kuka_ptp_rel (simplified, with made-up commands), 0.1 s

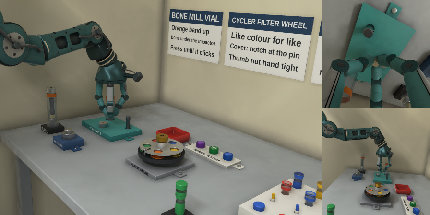R joints 4 32 67 -17 -62 -154, 616 -71 912, 0 0 -100, -89 46 0, 8, tips 0 -13 152, 10 6 152, -10 6 152. Torso joints 774. Camera -219 -657 1230, 86 43 -28, 46 -89 5

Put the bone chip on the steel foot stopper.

PTP_REL {A1 -0.19, A2 -3.87, A3 7.02, A4 0.78, A5 -2.75, A6 -1.18}
GRIP(0.0)
